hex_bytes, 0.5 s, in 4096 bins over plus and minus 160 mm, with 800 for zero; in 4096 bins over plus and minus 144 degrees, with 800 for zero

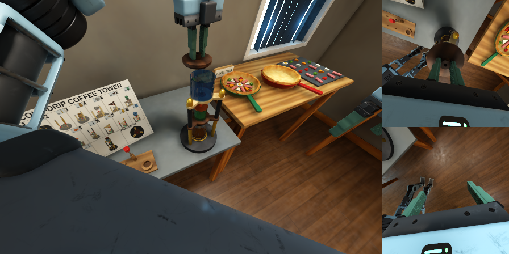R 418 255 192, 0 100 0, 100 0 5, 102. L 19 160 408, 0 100 0, 84 0 55, 23. Base. Head 20 52. Camera 1357, 0 78 62, 100 0 0

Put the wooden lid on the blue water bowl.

800800800800800800135800800800800800800D6A8006E3800800800
